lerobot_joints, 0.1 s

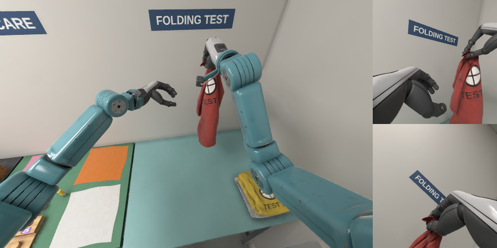R joints 46 9 -16 112 -6 -70 20, 610 -178 599, 77 0 -64, 64 -1 77, 0, tips 13 34 125, 21 48 125, 3 51 127. L joints 55 17 -46 86 54 -40 50, 581 -47 476, 6 -82 -57, -95 12 -28, 36, tips 15 -21 124, 21 -73 125, 4 -73 125. Torso joints 508. Base. Head -10 42. Camera 103 -15 772, 73 -13 -67, -18 -98 0
{"right_j1.pos": 45.9, "right_j2.pos": 8.7, "right_j3.pos": -16.4, "right_j4.pos": 112.5, "right_j5.pos": -5.6, "right_j6.pos": -69.9, "right_j7.pos": 20.0, "right_grip.pos": 0, "right_thumb_x.pos": 13.1, "right_thumb_y.pos": 34.1, "right_thumb_z.pos": 124.8, "right_index_x.pos": 21.3, "right_index_y.pos": 48.4, "right_index_z.pos": 125.0, "right_middle_x.pos": 3.1, "right_middle_y.pos": 50.6, "right_middle_z.pos": 127.4, "left_j1.pos": 55.1, "left_j2.pos": 16.9, "left_j3.pos": -45.7, "left_j4.pos": 86.0, "left_j5.pos": 54.3, "left_j6.pos": -40.5, "left_j7.pos": 49.6, "left_grip.pos": 38, "left_thumb_x.pos": 15.3, "left_thumb_y.pos": -21.1, "left_thumb_z.pos": 124.2, "left_index_x.pos": 20.8, "left_index_y.pos": -72.6, "left_index_z.pos": 125.2, "left_middle_x.pos": 3.8, "left_middle_y.pos": -72.6, "left_middle_z.pos": 125.4, "t1.pos": 508.2, "forward.pos": 0.0, "left.pos": 0.0, "turn_left.pos": 0.0, "pan.pos": -10.1, "tilt.pos": 42.0}

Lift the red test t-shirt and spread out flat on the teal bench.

{"right_j1.pos": 45.9, "right_j2.pos": 8.7, "right_j3.pos": -16.3, "right_j4.pos": 112.5, "right_j5.pos": -5.5, "right_j6.pos": -69.9, "right_j7.pos": 19.9, "right_grip.pos": 0, "right_thumb_x.pos": 20.7, "right_thumb_y.pos": 75.9, "right_thumb_z.pos": 102.5, "right_index_x.pos": 17.9, "right_index_y.pos": 22.7, "right_index_z.pos": 109.8, "right_middle_x.pos": 5.1, "right_middle_y.pos": 33.1, "right_middle_z.pos": 116.4, "left_j1.pos": 58.1, "left_j2.pos": 10.6, "left_j3.pos": -45.1, "left_j4.pos": 78.8, "left_j5.pos": 54.0, "left_j6.pos": -41.5, "left_j7.pos": 53.0, "left_grip.pos": 38, "left_thumb_x.pos": 15.3, "left_thumb_y.pos": -20.4, "left_thumb_z.pos": 124.9, "left_index_x.pos": 21.1, "left_index_y.pos": -72.8, "left_index_z.pos": 125.5, "left_middle_x.pos": 3.8, "left_middle_y.pos": -72.5, "left_middle_z.pos": 125.4, "t1.pos": 508.3, "forward.pos": 0.0, "left.pos": 0.0, "turn_left.pos": 0.0, "pan.pos": -10.1, "tilt.pos": 42.0}
